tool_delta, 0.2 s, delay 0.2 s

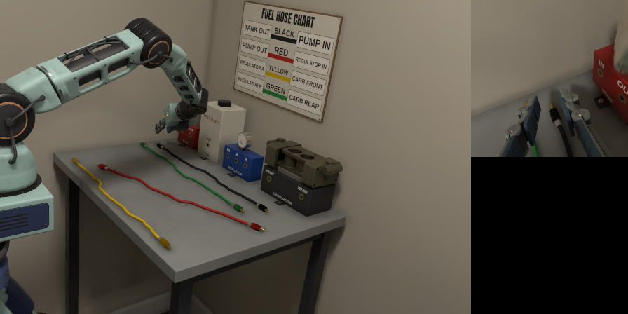R -191 500 1585, -41 58 70, 86 1 50, 32. Base. Camera 580, 4 34 94, 99 -12 0

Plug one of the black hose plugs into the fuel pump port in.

R487501502514504490500
